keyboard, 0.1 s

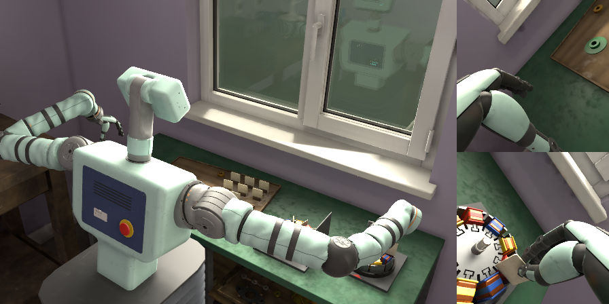R 508 915 1094, 4 100 4, 38 -6 92, 0, tips 13 34 104, 20 45 105, 6 44 105. L -429 812 1550, 0 100 0, -58 0 -82, 81, tips 13 10 103, 18 -89 104, 3 -90 105. Base. Camera 1782, 1 49 87, 100 -1 0

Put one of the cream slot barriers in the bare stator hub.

R> f2
